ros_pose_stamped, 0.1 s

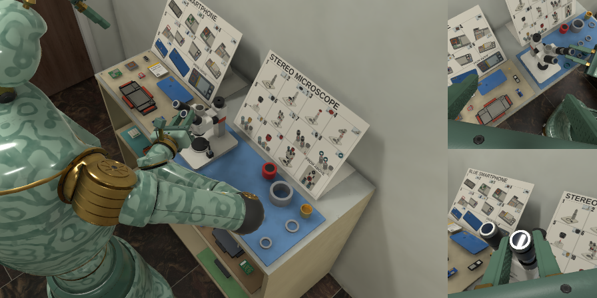R 444 -77 247, 95 30 -9, 32 -87 37, 28. L 453 175 496, 40 -46 -79, -85 -50 -14, 110. Base. Camera -123 -657 1139, 48 37 -80, 61 -79 0
right_pose: {position: {x: 0.4439, y: -0.0773, z: 0.2468}, orientation: {x: 0.695, y: 0.252, z: 0.673, w: 0.025}}
right_gripper: {position: 0.0275}
left_pose: {position: {x: 0.4531, y: 0.1750, z: 0.4963}, orientation: {x: 0.812, y: -0.488, z: 0.305, w: 0.098}}
left_gripper: {position: 0.1100}
base: {forward: 0.0000, left: 0.0000, turn_left: 0.000}

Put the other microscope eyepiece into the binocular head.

right_pose: {position: {x: 0.4472, y: -0.0776, z: 0.2424}, orientation: {x: 0.695, y: 0.252, z: 0.673, w: 0.025}}
right_gripper: {position: 0.0001}
left_pose: {position: {x: 0.4532, y: 0.1749, z: 0.4963}, orientation: {x: 0.812, y: -0.488, z: 0.305, w: 0.098}}
